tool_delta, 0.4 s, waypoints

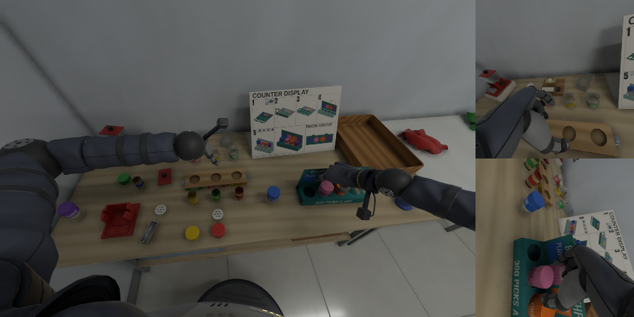R 342 561 355, 24 92 31, -79 0 61, 40, tips 15 9 125, 15 84 125, 7 44 70, -10 41 62, -22 40 56. L -101 482 429, 31 93 18, 55 -2 -84, 47, tips 15 -4 124, 15 -89 125, 6 -43 74, -10 -40 66, -22 -39 59. Base. Camera 657, 0 76 65, 100 0 0

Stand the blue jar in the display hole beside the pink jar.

R524510428500500500507t500495500i500506500m500499504r500500501l501500503 L500500500499500500501t500500500i500500500m500500500r500500500l501500499 B500500501
